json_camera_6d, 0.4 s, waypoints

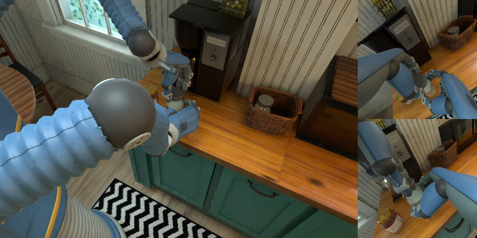R -15 -48 1056, -27 -28 92, 96 -20 22, 67, tips 27 27 198, 42 120 200, 11 120 200, -19 69 90. L -13 -118 987, -2 67 75, -56 61 -56, 68, tips 26 -27 198, 42 -121 200, 11 -121 199, -18 -65 105. Camera 1768, 3 -65 -76
{"right": {"position": [-0.015, -0.048, 1.056], "rotation": [-0.122, -0.939, -0.320, 0.956, -0.197, 0.215], "gripper": 0.067, "thumb": [0.027, 0.027, 0.198], "index": [0.042, 0.120, 0.200], "middle": [0.011, 0.120, 0.200], "ring": [-0.019, 0.069, 0.090]}, "left": {"position": [-0.013, -0.118, 0.987], "rotation": [0.827, 0.429, -0.364, -0.562, 0.611, -0.557], "gripper": 0.068, "thumb": [0.026, -0.027, 0.198], "index": [0.042, -0.121, 0.200], "middle": [0.011, -0.121, 0.199], "ring": [-0.018, -0.065, 0.105]}}

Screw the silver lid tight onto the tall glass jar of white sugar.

{"right": {"position": [-0.015, -0.048, 1.055], "rotation": [-0.124, -0.939, -0.320, 0.957, -0.199, 0.212], "gripper": 0.052, "thumb": [0.030, 0.058, 0.192], "index": [0.041, 0.103, 0.197], "middle": [0.011, 0.106, 0.196], "ring": [-0.019, 0.069, 0.090]}, "left": {"position": [-0.014, -0.117, 0.988], "rotation": [0.951, -0.217, 0.219, 0.307, 0.727, -0.615], "gripper": 0.066, "thumb": [0.026, -0.029, 0.198], "index": [0.042, -0.120, 0.200], "middle": [0.011, -0.121, 0.199], "ring": [-0.018, -0.065, 0.104]}}
